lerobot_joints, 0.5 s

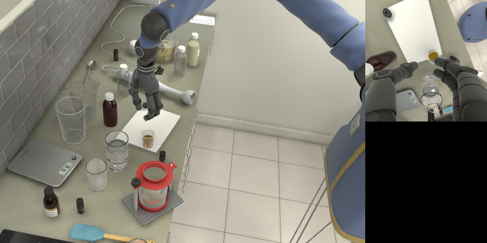R joints 117 30 -126 97 -65 20 9, 823 -202 1078, 0 1 -100, -82 57 0, 37, tips 0 -31 176, 15 29 178, -15 30 178. Torso joints 773. Base. Camera 559 892 2022, 8 -75 -66, -98 -18 8
{"j1.pos": 116.8, "j2.pos": 30.2, "j3.pos": -125.9, "j4.pos": 96.6, "j5.pos": -65.4, "j6.pos": 20.0, "j7.pos": 8.7, "grip.pos": 25, "thumb_x.pos": 0.0, "thumb_y.pos": -30.8, "thumb_z.pos": 176.3, "index_x.pos": 15.2, "index_y.pos": 28.8, "index_z.pos": 177.7, "middle_x.pos": -15.2, "middle_y.pos": 29.7, "middle_z.pos": 177.8, "t1.pos": 772.9, "forward.pos": 0.0, "left.pos": 0.0, "turn_left.pos": 0.0}

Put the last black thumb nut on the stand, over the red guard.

{"j1.pos": 112.8, "j2.pos": 37.6, "j3.pos": -126.6, "j4.pos": 91.1, "j5.pos": -66.9, "j6.pos": 17.3, "j7.pos": -17.0, "grip.pos": 25, "thumb_x.pos": 0.0, "thumb_y.pos": -30.8, "thumb_z.pos": 176.4, "index_x.pos": 15.2, "index_y.pos": 28.4, "index_z.pos": 177.7, "middle_x.pos": -15.2, "middle_y.pos": 29.2, "middle_z.pos": 177.7, "t1.pos": 774.5, "forward.pos": 0.0, "left.pos": 0.0, "turn_left.pos": 0.0}
